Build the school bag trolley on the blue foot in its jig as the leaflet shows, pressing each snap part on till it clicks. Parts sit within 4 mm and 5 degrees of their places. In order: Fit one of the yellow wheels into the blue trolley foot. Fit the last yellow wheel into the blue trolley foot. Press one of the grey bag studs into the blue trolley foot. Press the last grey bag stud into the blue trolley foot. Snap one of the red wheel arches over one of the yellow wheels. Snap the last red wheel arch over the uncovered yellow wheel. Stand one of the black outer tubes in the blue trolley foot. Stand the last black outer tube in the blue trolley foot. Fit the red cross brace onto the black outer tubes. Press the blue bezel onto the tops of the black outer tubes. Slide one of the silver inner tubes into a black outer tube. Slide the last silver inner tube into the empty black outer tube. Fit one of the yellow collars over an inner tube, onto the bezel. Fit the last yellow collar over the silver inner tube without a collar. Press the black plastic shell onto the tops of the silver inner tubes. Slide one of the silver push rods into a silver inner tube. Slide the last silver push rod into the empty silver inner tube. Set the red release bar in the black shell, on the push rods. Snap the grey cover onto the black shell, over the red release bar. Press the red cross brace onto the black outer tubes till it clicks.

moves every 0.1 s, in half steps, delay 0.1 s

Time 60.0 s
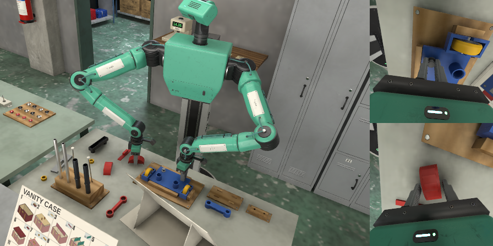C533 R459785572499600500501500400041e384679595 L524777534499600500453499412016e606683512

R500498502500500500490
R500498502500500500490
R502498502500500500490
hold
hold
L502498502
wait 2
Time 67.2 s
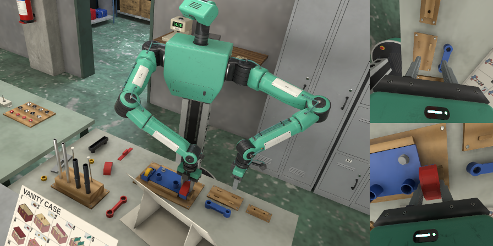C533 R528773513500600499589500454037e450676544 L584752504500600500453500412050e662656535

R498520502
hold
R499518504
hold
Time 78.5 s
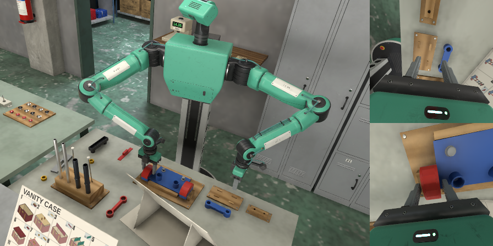C533 R479773540500600500589500454052e401678571 L584752504500600500453500412050e662656535

R496432499500508500492e486460500
R476416485498518500500e475448510
R453416470500530500500
R436428460500534498500
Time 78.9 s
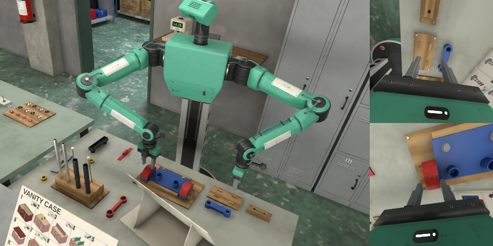C533 R477760538500600499585500448044e397670573 L584752504500600500453500412050e662656535

R425438454500534500500
R420446450500536500500
R418448447500536500500
R418452449500534500500
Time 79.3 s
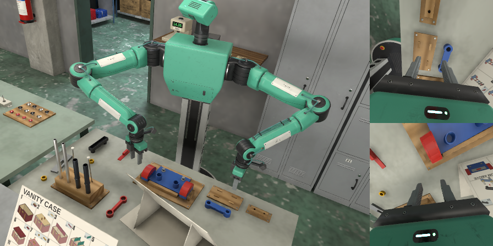C533 R461746528501600499568499427044e389661580 L584752504500600500453500412050e662656535

R418454447500534500500
R416456447500536500500
R416456447500534500500e491476511
R416456447500534500500
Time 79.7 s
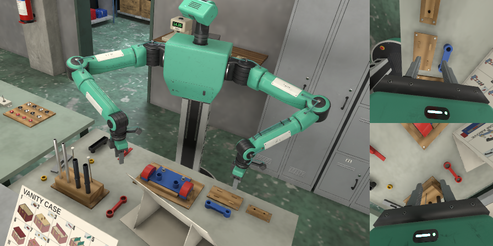C533 R443736516501600500546499411044e385657586 L584752504500600500453500412050e662656535

R418456447498534502500
R416460447498536502500
R418462449500534500500
R431468455500528500500
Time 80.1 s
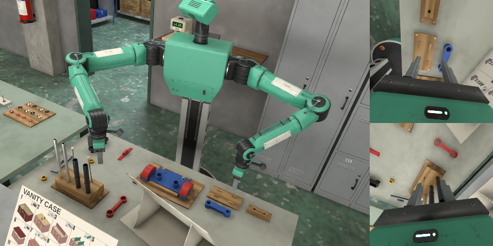C533 R424727503500600499521499402044e384652587 L584752504500600500453500412050e662655535

R447476467498522500500
R472486484498512502500
hold
R500498502
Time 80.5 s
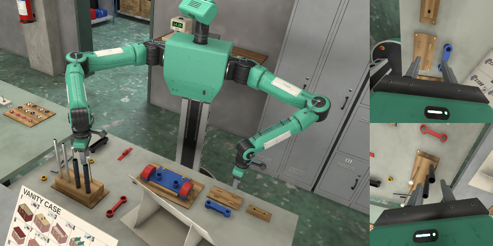C533 R412722496501600499505499400044e385651585 L584752504500600500453500412050e662655535

R500498502500500500500
hold
R500504502
R498528502
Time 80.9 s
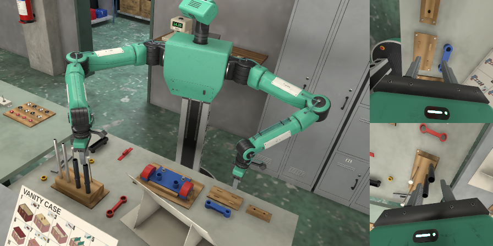C533 R412722496500600499504499400044e385651585 L584752504500600500453500412050e662655535

R498550502
R499550504
R499538504
R498520502
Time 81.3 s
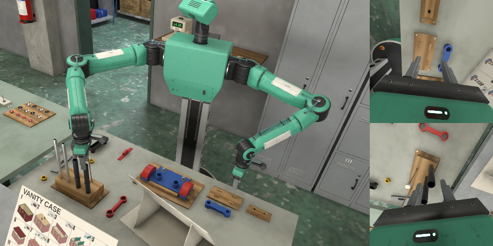C533 R412731496500600500505500400044e386655584 L584752504500600500453500412050e662655535

R500506502
hold
R500498502500500500460
R500498502500500500460
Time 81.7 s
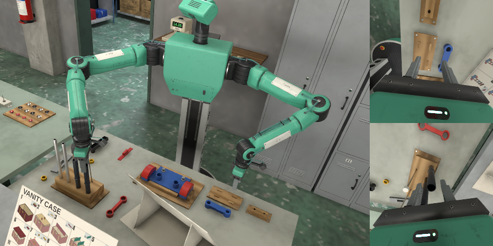C533 R412733496500600499505499400044e386656584 L584752504500600500453500412050e662655535

R500498502500500500460
R500498502500500500478
hold
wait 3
R501468504
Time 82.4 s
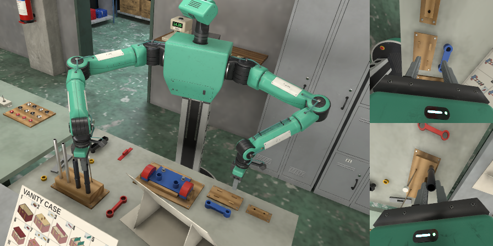C533 R412733496500600500504500400021e386656584 L584752504500600500453500412050e662655535

R501438504
R502424502500502500500
R508424503500504500500
R534426509500510500500
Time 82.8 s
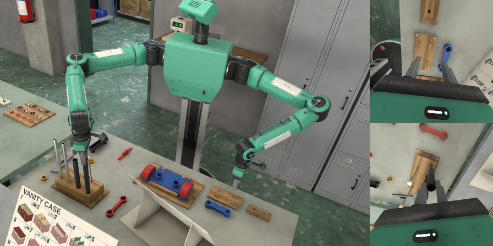C533 R412723496500600500504500400021e385652585 L584752504500600500453500412050e662655535

R563438518500518500500
R584456521500520500500e510476484 Le495504497
R596472525500520500500
R601484526500522500500
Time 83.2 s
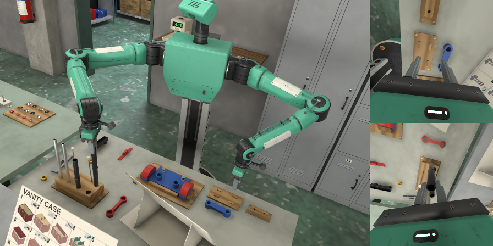C533 R424710499500600499493499400021e386646584 L584752504500600500453500412050e662655535

R603490526500522500500
R601494526500520500500
R601496526500520498500
R601498526500522498500e531496461
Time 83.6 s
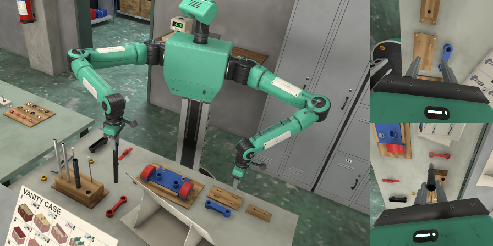C533 R447708504499600499476499403021e390645578 L584752504500600500453500412050e662655535

R601500526500522500500e540494454
R601502526500520500500e542502454
R601504526500520500500e546502453
R601504528500520498500
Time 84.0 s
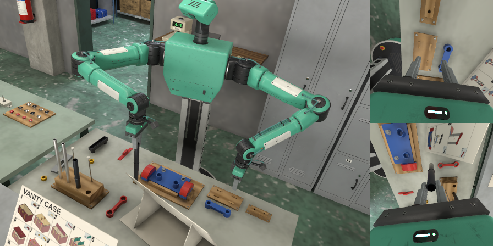C533 R469709509499600499461499408021e397644569 L584752504500600500453500412050e662655535

R601504528500522498500
R601506526500522500500
R601508526500520500500
R597510527500520500500
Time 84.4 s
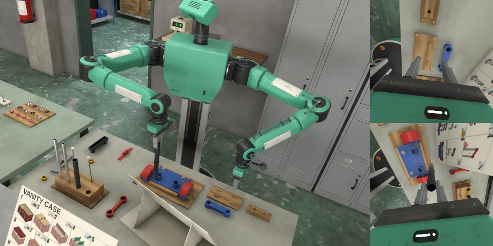C533 R492710515499600499446499416021e409644559 L584752504500600500453500412050e662656535

R592514526500520498500
R576520522500518498500
R553524517500514500500
R526516511
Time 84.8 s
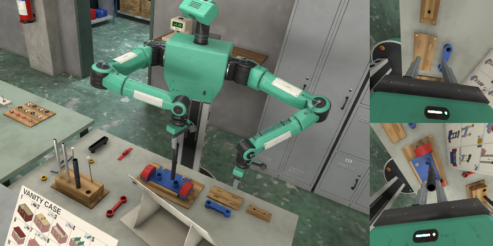C533 R511714520500600499435499424021e423647550 L584752504500600500453500412050e662656535

hold
hold
hold
hold
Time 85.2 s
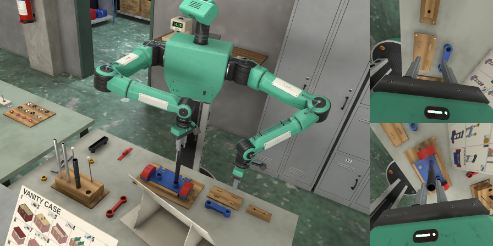C533 R515716521499600499432499426021e426648548 L584752504500600500453500412050e662656535

R498510502
R498522502
R498522502
R498520502
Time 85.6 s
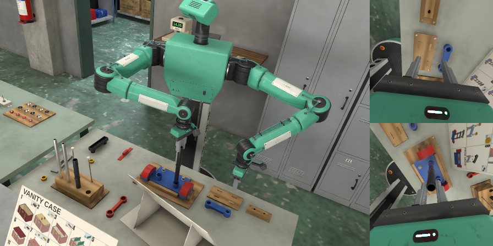C533 R515719521499600500432499426021e427650548 L584752504500600500453500412050e662656535

R498526502498500498500
R497532505
R497530505
R496524503
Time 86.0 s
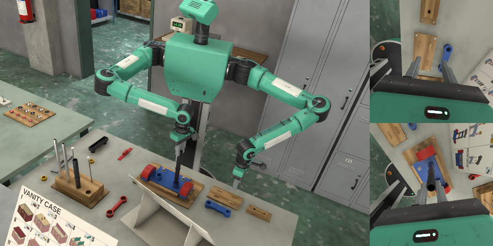C533 R515725521500600499433499426021e426653548 L584752504500600500453500412050e662656535

R498520502
R499522504
R498524502
R498520502
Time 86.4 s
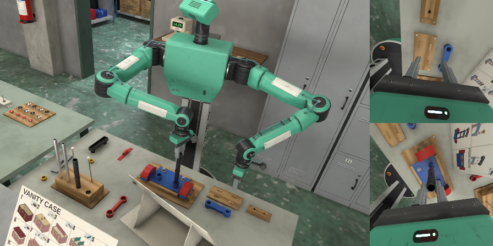C533 R515728521500600498433499426021e426655548 L584752504500600500453500412050e662656535

hold
hold
R496502503
R496492503
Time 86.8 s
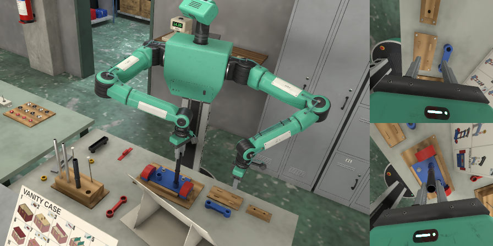C533 R515729521501600498433499426021e427656548 L584752504500600500453500412050e662656535

R498490502
L499496504
hold
hold
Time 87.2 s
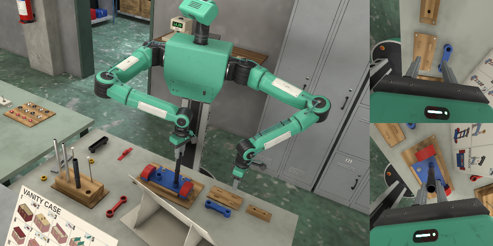C533 R515728521500600499432499426021e426656548 L584752504500600500453500412050e662656535

hold
hold
R498500502
R498504502500500500517
hold
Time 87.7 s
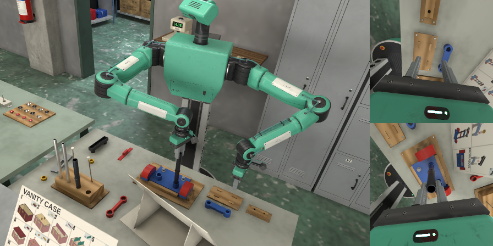C533 R514729521500600499432499426021e426656548 L584752504500600500453500412050e662656535

hold
hold
R498494502e500494500
R494466503e496478501
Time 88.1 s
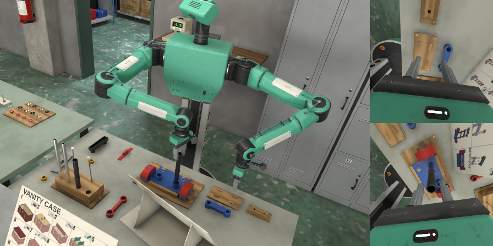C533 R515729521500600499432499426038e426656548 L584752504500600500453500412050e662656535

R486440502500500500506e488462504
R457438496
R426448490
R406468489
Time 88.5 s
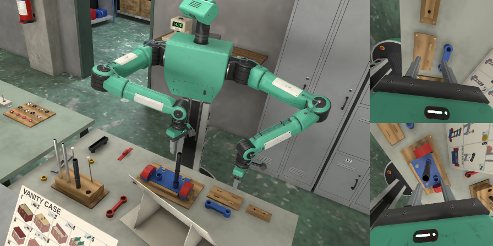C533 R508717520500600499432499426044e422649550 L584752504500600500453500412050e662655535

R401484487
R401494487
R401498487
R399502488
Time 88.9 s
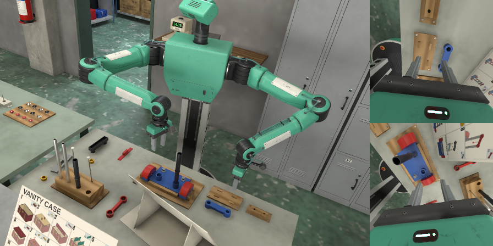C533 R487714517500600499432499426044e407646560 L584752504500600500453500412050e662655535

R399506486
R399508486
R399508488e456500548
R399508488500500500500e460498548
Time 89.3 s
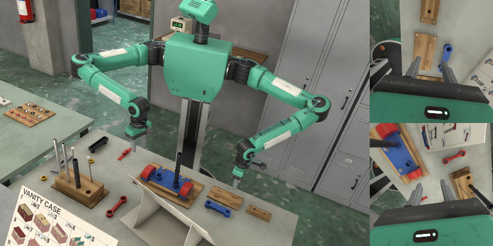C533 R465716513500600499433500426044e395647572 L584752504500600500453500412050e662655535

R401508487
R401510487
R401510487
R399510488
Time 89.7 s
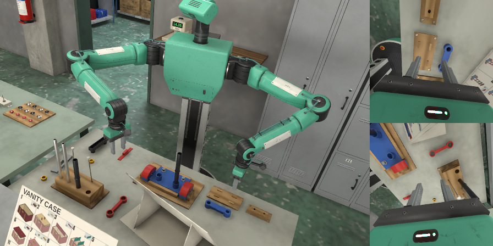C533 R443718510501600499433500426044e387648582 L584752504500600500453500412050e662655535

R401510487
R401510485
R401508485
R401508487e492500513
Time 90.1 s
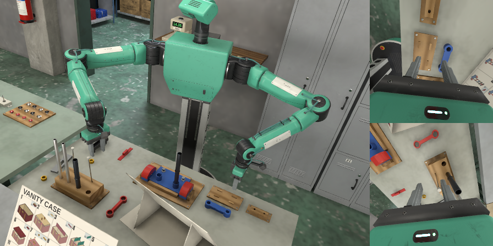C533 R421721506501600499433500426044e382650590 L584752504500600500453500412050e662655535

R405506487
R420502489
R441502494
R469500498
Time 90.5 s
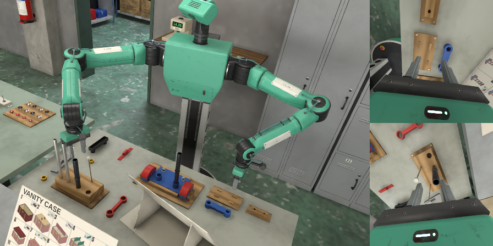C533 R401722503501600499433500426044e380650593 L584752504500600500453500412050e662656535

hold
R500498502
hold
R500502502
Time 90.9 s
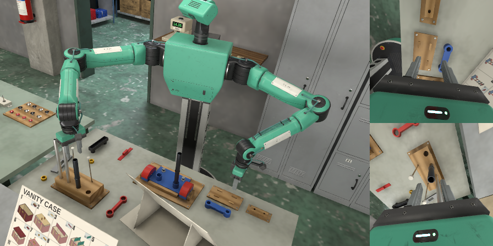C533 R399722503500600499433500426044e380650594 L584752504500600500453500412050e662656535

R500524502502500502500
R503548504
R503550504
R500538502
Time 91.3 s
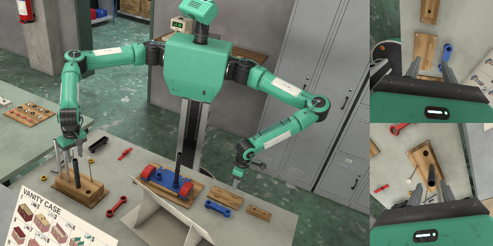C533 R399730503500600501433500426044e381653593 L584752504500600500453500412050e662656535

R501520504
hold
hold
R500498502498502500460
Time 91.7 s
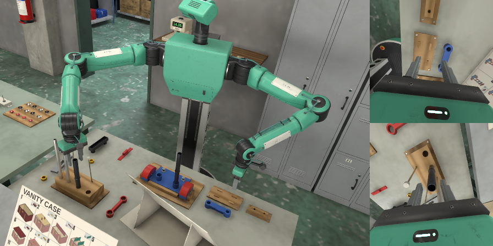C533 R399734503500600500433500426044e381655592 L584752504500600500453500412050e662656535

R500498502500502500460
R500498502500500500469
hold
hold
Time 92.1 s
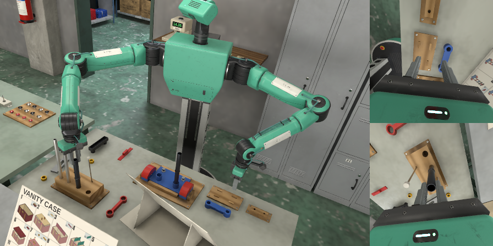C533 R399734503500600500432500427021e381655592 L584752504500600500453500412050e662656535

hold
R500468502
R500440502
R502426502
R508428501500504500500e500468498
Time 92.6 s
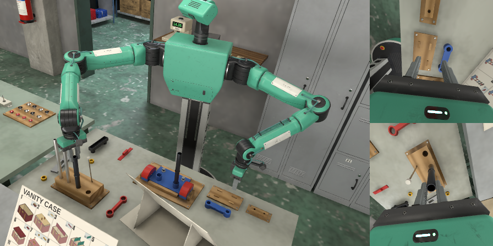C533 R399727503500600500432499427021e380652593 L584752504500600500453500412050e662656535

R532428496500514500500
R560436494500524500500
R582454495500526500500
R593472499502528500500
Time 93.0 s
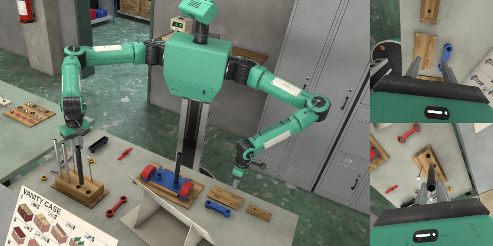C533 R406712502500600499425499434021e381646592 L584752504500600500453500412050e662655535

R600482504500528500500
R602488510500528500500
R601494516500528500500e522492467
R598496521500528500500e524490466
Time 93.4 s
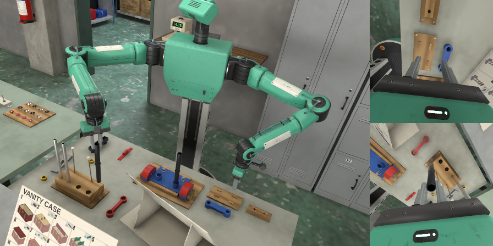C533 R427708502499600500413499451021e385644586 L584752504500600500453500412050e662655535

R596498525500528500500 Le495496495
R597500529500528500500
R595502533500528498500
R594506537500528498500
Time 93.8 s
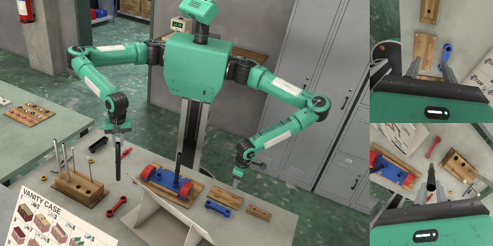C533 R449708507499600500404499471021e389642579 L584752504500600500453500412050e661655535

R593504542500528500500
R593504546500528500500
R587506548500528500500
R586508553500530500500
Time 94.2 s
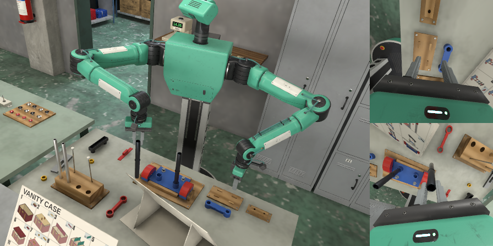C533 R469710516499600500400499492021e395642572 L584752504500600500453500412050e661655535

R581510557500528498500
R575514560500526498500
R558520553502524500500
R536524539502518500500
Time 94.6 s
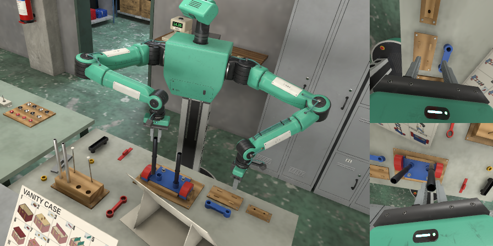C533 R488712528500600499401500513021e403644564 L584752504500600500453500412050e661655535

R515516520500510500500
R503504508
hold
hold
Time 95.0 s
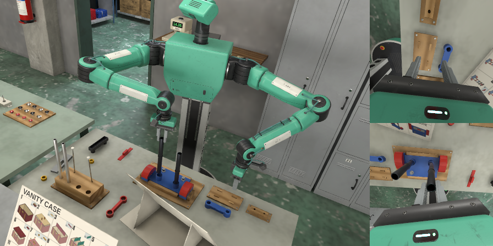C533 R493716533499600500403499522021e405646562 L584752504500600500453500412050e661655535

R502510500
R502522500
R500524500
R498520502
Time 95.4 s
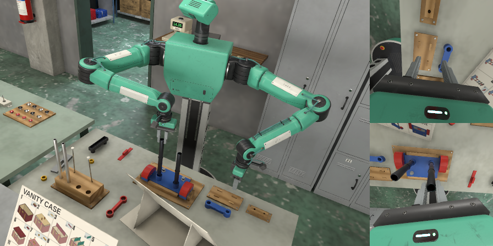C533 R493719532499600500402499522021e406648561 L584752504500600500453500412050e661655535

R497524505500500498500
R495530505
R496528503498500498500
R498524502e500510500
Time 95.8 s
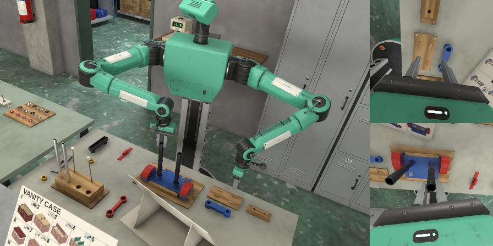C533 R493725533500600500402500522021e406651561 L584752504500600500453500412050e661655535

R499522504e506510497
R498520502e506510497
R498520502
R498520502
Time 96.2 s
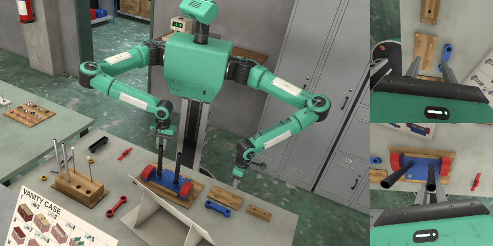C533 R493728533500600499402500522021e406652561 L584752504500600500453500412050e661655535

hold
hold
R499504504
R498492502
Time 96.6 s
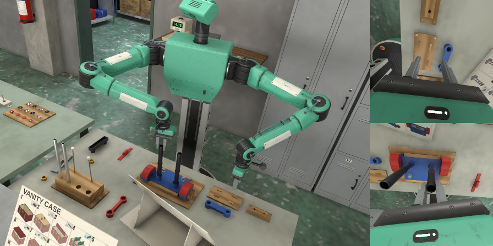C533 R493728533500600499402500522021e406653561 L584752504500600500453500412050e661655535

R500490502
hold
hold
hold
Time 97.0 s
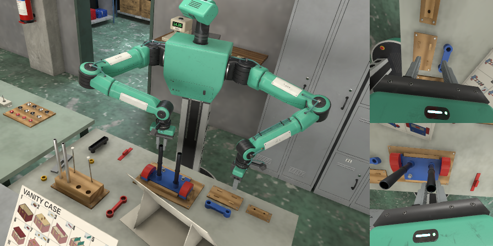C533 R493728532500600500402500522021e406652561 L584752504500600500453500412050e662655535

hold
hold
R498498502 L476524489
R498502502500500498517 L451552479
R498502502 L435570471
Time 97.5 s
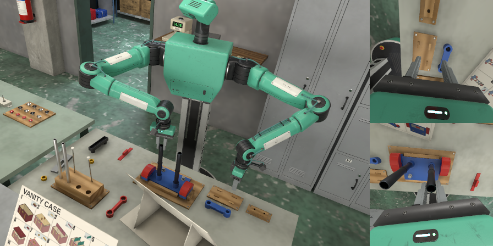C533 R493728533500600499402500522021e406652561 L583754503500600500453500412050e659656533

L437572468
L446562473
R501494504 L457544482
R497466505 L475522491
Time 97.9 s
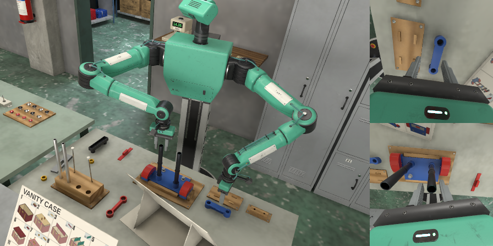C533 R493728532500600500402500522038e406653561 L569770496500600501453501412050e644665522

R486440502500502500514
R457452496500504500500 L498498502
R425480486500506500500
R412512476500508500500
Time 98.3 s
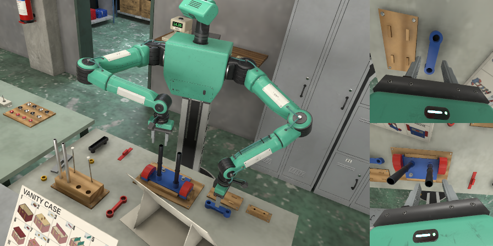C533 R489719532500600499403500523052e402648565 L566773495500600500453500412050e641667521

R413536468500508500500e459510542
R420550463500508500500 Le493496495
R430554459500508500500
R435558456500508500500
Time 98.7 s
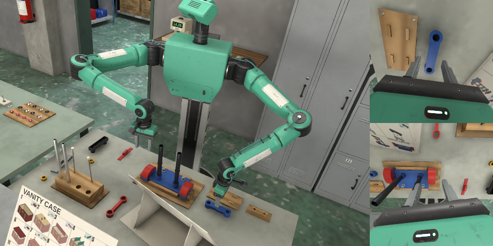C533 R470726525501600500404501529052e393650574 L566773495500600500453500412050e640667520

R439560450498508500500
R444560447498506502500
R448564445500506502500
R456562442500508500500
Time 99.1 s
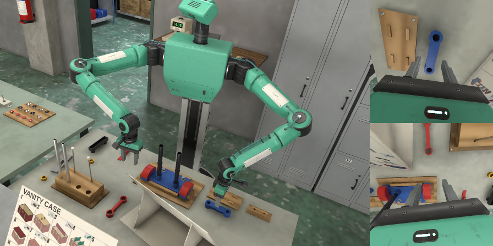C533 R456740513500600500406500535052e392657576 L566773495500600500453500412050e640667520

R459564439498508500500
R465564438498508500500
R471568437498508500500
R479572438498508500500
